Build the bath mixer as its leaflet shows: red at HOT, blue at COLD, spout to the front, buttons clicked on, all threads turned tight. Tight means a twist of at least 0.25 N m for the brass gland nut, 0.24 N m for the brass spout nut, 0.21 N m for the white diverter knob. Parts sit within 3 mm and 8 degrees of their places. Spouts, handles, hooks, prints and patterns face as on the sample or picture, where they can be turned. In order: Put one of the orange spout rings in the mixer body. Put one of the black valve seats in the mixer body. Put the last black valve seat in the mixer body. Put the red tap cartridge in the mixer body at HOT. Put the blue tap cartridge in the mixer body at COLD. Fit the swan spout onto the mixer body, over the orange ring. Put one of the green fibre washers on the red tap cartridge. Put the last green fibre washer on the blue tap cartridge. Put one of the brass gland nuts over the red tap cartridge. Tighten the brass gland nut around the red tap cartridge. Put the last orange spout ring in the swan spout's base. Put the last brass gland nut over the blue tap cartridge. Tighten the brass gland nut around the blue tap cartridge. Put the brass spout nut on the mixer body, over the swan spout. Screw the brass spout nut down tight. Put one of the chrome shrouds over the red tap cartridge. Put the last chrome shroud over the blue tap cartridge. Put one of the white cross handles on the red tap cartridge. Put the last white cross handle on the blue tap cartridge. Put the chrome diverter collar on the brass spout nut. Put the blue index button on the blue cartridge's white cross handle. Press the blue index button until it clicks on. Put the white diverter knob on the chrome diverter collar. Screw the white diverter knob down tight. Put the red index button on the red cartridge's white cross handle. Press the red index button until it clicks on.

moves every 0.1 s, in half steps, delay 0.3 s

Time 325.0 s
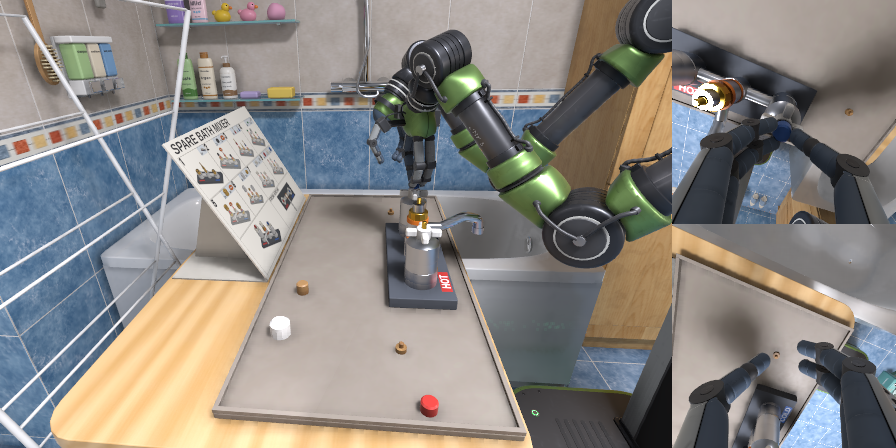C526 R532564489500600500593500536030t500476646i512523647m488523646e605570472 L538562435500600500481500598011t500515645i512485646m488489647e592564379

Lt500497499i500504499m500503499
L501498497t500499500i500500501m500501500
Lt500501500i500498500m500498500
Lt500502500i500497500m500497500
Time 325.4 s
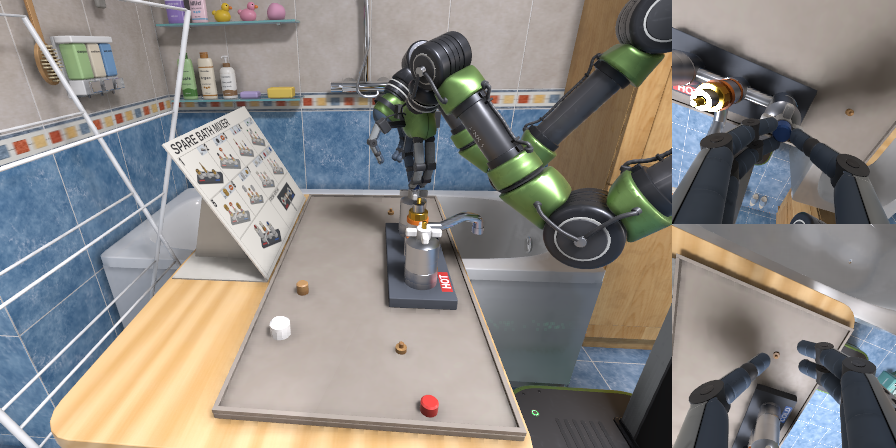C526 R532564489500600500593500536030t500476646i512523647m488523646e605570472 L538562435500600500481500598011t500515645i512485646m488489647e592564379

Lt500504500i500496500m500496500
L501498497t500508500i500492500m500489500
L501490497i500495500m500489500
L503482497m500493500
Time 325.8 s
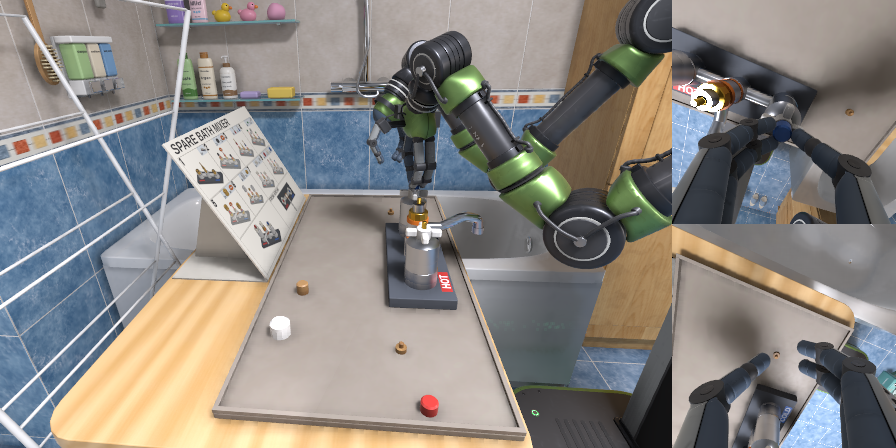C526 R532564488500600500593500536030t500476646i512523647m488523646e605570472 L538562435500600500481500598017t500518645i512482647m488486647e592564379

L503474497
L502470495
L504474481
L504484466
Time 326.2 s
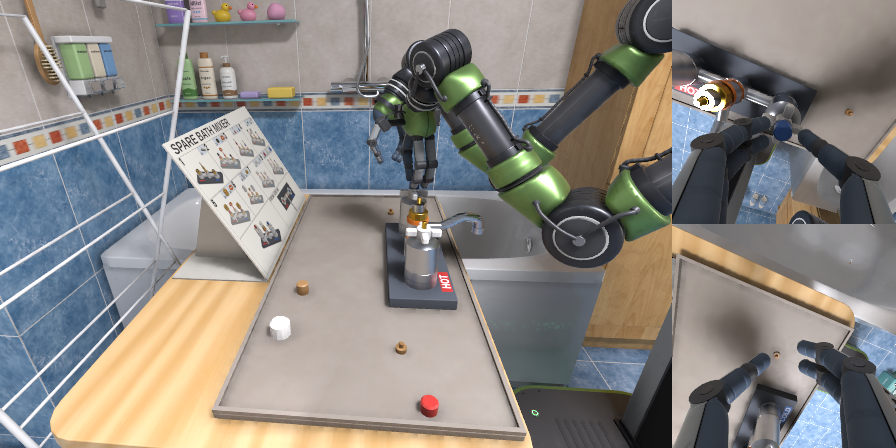C526 R532564488500600500593500536030t500476646i512523647m488523646e605570472 L538560435500600500481500598031t500524645i512477647m488476647e592563380

L506494459
L506504461
L505508474
L504514483
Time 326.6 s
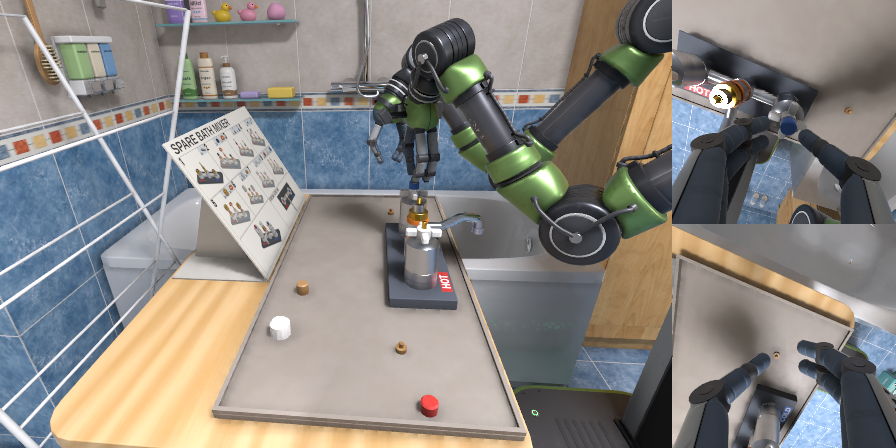C526 R532564489500600500593500536030t500476646i512523647m488523646e605570472 L538557432500600500481500598031t500525645i512477647m488476647e591563379

L503516492
L501518497
L501520497
L501524497500500500500
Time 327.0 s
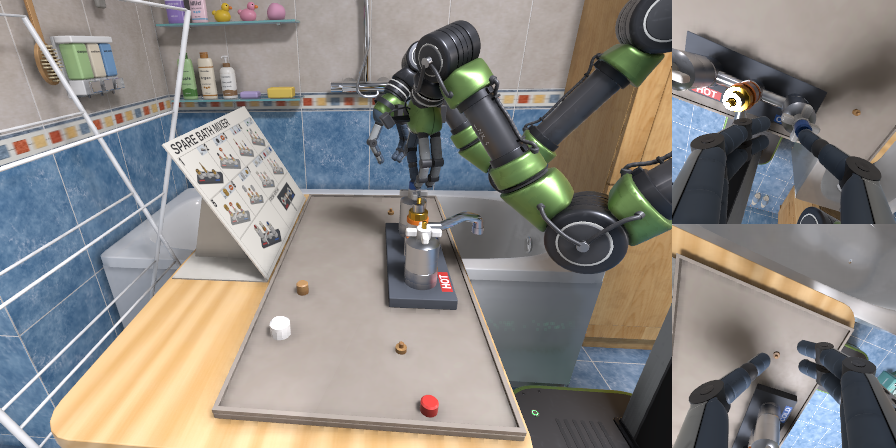C526 R532564488500600500593500536030t500476646i512523647m488523646e605570472 L539559429500600500481500598031t500524645i512477647m488476647e592565377

L500530496t500501501
L500534496t500502502
hold
Lt500503503
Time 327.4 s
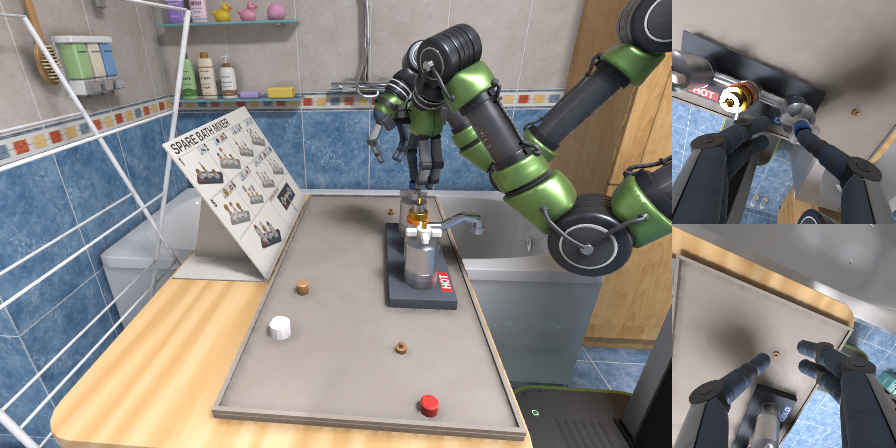C526 R532564488500600500593500536030t500476646i512523647m488523646e605570472 L539559429499600502481498598029t500523644i512477647m488476647e592565376

Lt500504503
hold
Lt500505504
Lt500506504
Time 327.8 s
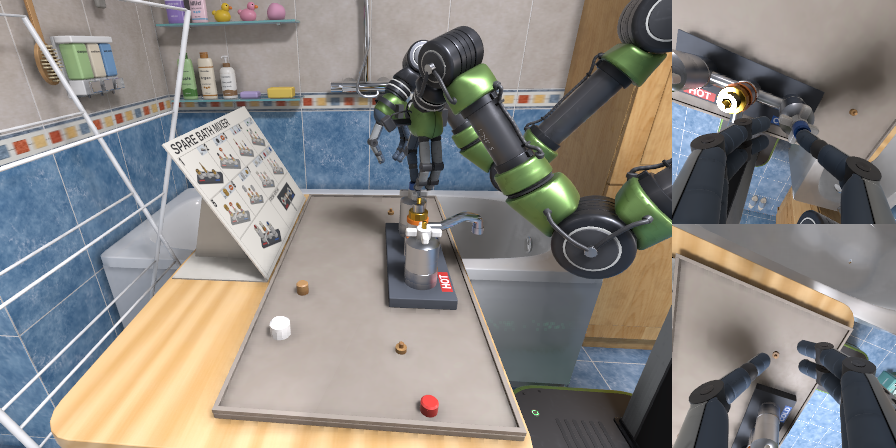C526 R532564488500600500593500536030t500476646i512523647m488523646e605570472 L539560429499600504481496598028t500522644i512477647m488476647e593566376

L502528493t500511504i500495500m500496500
L502510493t500518503i500491500m500492500
L500490494t500519503
L497472493496498501500t500520503
L488458485500494506500t500518502
L462458457503484507500t500503500
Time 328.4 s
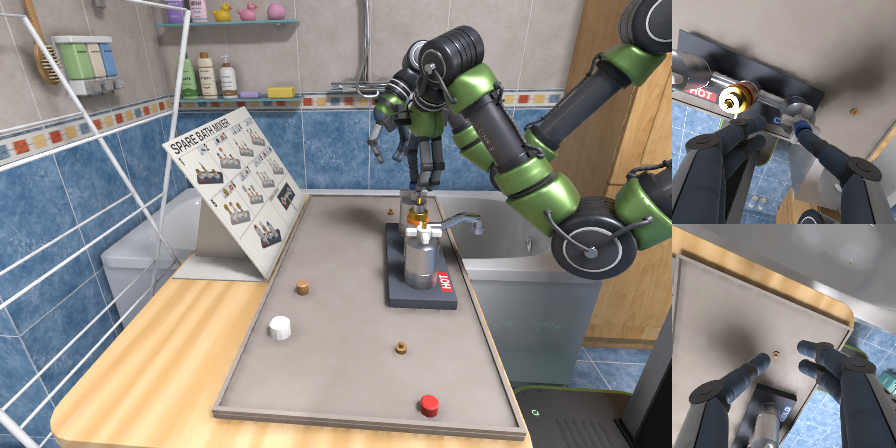C526 R532564488500600500593500536030t500476646i512523647m488523646e605570472 L539559428499600503481497598040t500527645i512470647m488470647e592566376

L429470422502472506500t500493499m500499500
L398494391499464498500t500491498
L379516375496462495500
L372532367495462493500t500497499
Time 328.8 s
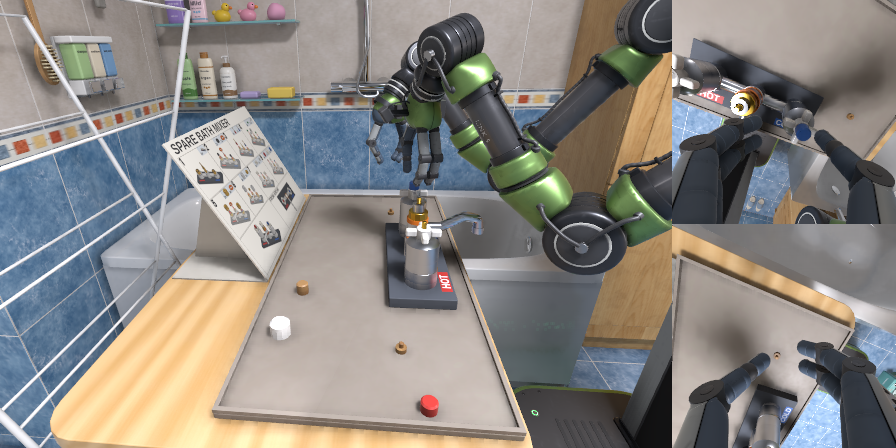C526 R532564489500600500593500536030t500476646i512523647m488523646e605570472 L534554424496600503475496597055t500540647i512468647m488469647e589564375

L372540367496462495500
L374546366497462497500t500499500
R504498499 L374550366499462498500
L374556368500464500500
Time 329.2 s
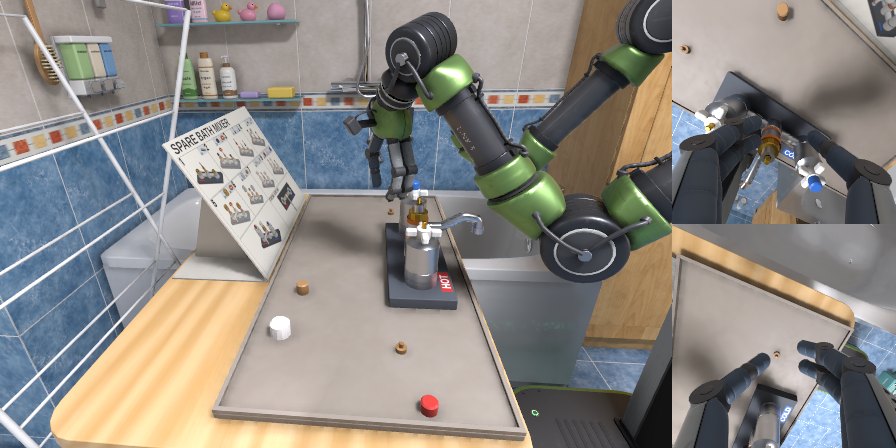C526 R532564488500600500593500536030t500476646i512523647m488523646e605570472 L515558405500600501456499590049t500534645i512468647m488468647e581561366

L374560368501464502500
L378568371499464503500
L381572374499462503500
L396574390499464503500
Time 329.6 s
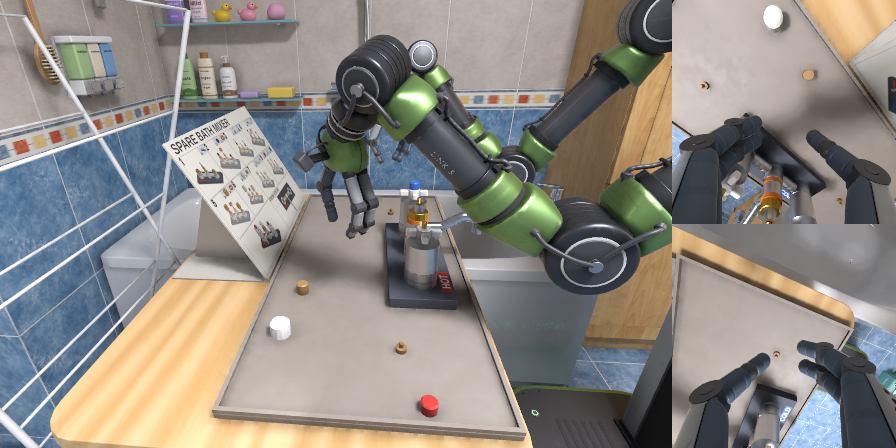C526 R532564488500600500593500536030t500476646i512523647m488523646e605570472 L496566386501600501440500580048t500533646i512468647m488468647e576559356

L415574408499468503500
L444566438
L469556465499488503500
L486536486
